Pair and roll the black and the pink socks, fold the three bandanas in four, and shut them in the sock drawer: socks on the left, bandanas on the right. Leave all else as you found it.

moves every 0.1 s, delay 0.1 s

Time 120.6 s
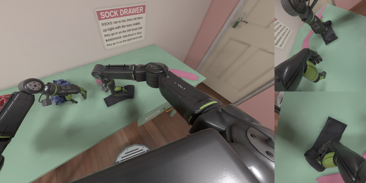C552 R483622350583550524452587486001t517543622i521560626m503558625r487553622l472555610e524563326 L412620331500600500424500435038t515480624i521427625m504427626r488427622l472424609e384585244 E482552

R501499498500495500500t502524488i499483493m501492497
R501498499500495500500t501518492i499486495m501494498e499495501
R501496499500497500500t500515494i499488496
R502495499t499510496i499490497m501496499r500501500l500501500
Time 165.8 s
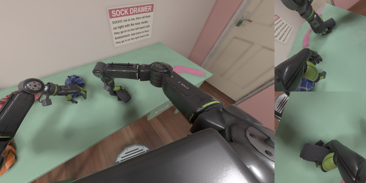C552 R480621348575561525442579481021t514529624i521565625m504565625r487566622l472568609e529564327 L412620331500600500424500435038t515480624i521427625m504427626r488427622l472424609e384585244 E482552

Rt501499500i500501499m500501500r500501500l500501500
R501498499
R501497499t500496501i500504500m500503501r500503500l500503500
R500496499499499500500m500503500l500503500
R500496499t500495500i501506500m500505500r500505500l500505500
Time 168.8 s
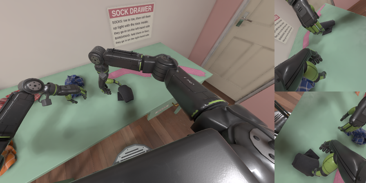C552 R467607344553583518422556473073t515503624i521591625m504591625r487591622l472592608e533558330 L412619331500600500424500435038t515480624i521427625m504427626r488427622l472424609e384585244 E482552

R517496503494498514500t500495500i500505500m500504500r500505500l500506498
R518495503494498516500t500496500i500504500m500504500r500504500l499506497
R518495502494499516500t500495500i500505500m500505500r500505500l499506497
R518496502494499516500t500496500i500504500m500505500r500504500l500505498
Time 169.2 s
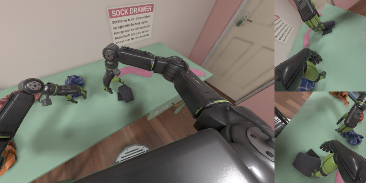C552 R472606345535593513413538467084t515497624i521596625m504596625r487597622l472596607e547562331 L412619331500600500424500435038t515480624i521427625m504427626r488427622l472424609e384585244 E482552

R517498503494498516500t500496500i500503500r500504500l501502499
R516502504493499516500l501501500
R515505504493500516500i500501500m501501500l500501500
R514508504493500516500
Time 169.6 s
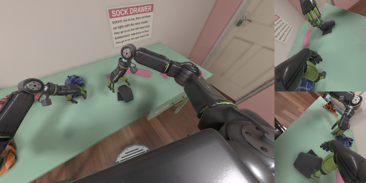C552 R478606346511599504408512463094t514492624i521601625m503601625r487602622l473600605e562569329 L412619331500600500424500435038t515480624i521427625m504427626r488427622l472424609e383585244 E482552

R513511504494500515500
R512516504495500513500
R510520503496500510500t501501500i500499500e513515490
R506526501e505512493
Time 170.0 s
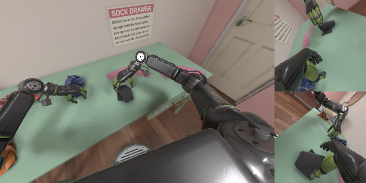C552 R483611348489599495408488463095t514492624i521602625m504601625r487602622l472600605e572578324 L412619331500600500424500435038t515480624i521427625m504427626r488427622l472424609e383585244 E482552

R502529500500500500500m500499500r500499500e499511495
R500524498501500498500
R500516498
R501506499
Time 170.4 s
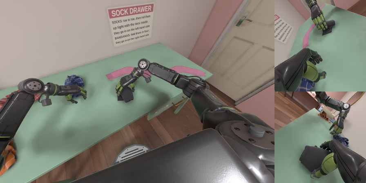C552 R484622348486599494408485463093t515493624i521601625m504601625r487601622l472600605e573582322 L412619331500600500424500435038t515480624i521427625m504427626r488427622l472424609e383585244 E482552

hold
R501499500
hold
hold
hold
